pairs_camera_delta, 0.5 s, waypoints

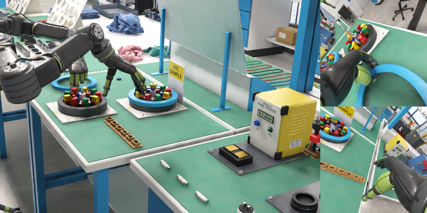R -121 -49 1539, -3 92 39, 93 -11 35, 96, tips 15 -12 123, 21 106 124, 4 106 125, -13 107 122, -28 104 102. L -366 -81 2042, -3 93 38, -22 -37 90, 16, tips 15 -30 124, 26 -61 125, 6 -62 124, -10 -40 62, -21 -39 56. Base. Camera 733, 3 -92 -38

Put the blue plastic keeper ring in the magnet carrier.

R: position x=+0 y=+0 z=+0 | L: position x=+44 y=-41 z=-78 rotation rx=+2.1 ry=-17.1 rz=-6.6 grip=-15 thumb thumb_x=+5 thumb_y=-40 thumb_z=-20 index index_x=-5 index_y=+20 index_z=-9 middle middle_x=-1 middle_y=+18 middle_z=-9 ring ring_x=+0 ring_y=+0 ring_z=-3 little little_x=+0 little_y=-1 little_z=-3 | base forward=+0 left=+0 turn_left=+0.0
